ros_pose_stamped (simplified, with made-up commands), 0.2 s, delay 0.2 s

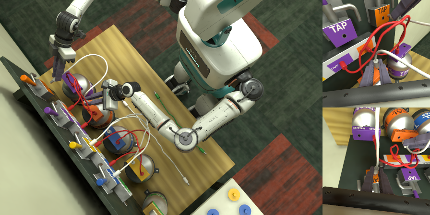R 669 -255 365, 62 24 -74, -14 97 20, 15. L 620 -124 266, 74 -40 -55, -48 -88 -1, 15. Base. Camera 485 299 1354, -12 -20 -97, -85 53 0
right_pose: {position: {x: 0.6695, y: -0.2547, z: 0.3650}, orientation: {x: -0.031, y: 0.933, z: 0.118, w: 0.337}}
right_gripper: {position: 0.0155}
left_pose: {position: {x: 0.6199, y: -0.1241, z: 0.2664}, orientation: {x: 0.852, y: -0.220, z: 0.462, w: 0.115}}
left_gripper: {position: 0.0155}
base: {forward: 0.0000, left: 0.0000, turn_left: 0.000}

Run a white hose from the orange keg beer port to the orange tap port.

right_pose: {position: {x: 0.6725, y: -0.2524, z: 0.3555}, orientation: {x: -0.025, y: 0.935, z: 0.122, w: 0.331}}
right_gripper: {position: 0.0004}
left_pose: {position: {x: 0.6241, y: -0.1323, z: 0.2622}, orientation: {x: 0.851, y: -0.218, z: 0.463, w: 0.119}}
left_gripper: {position: 0.0004}
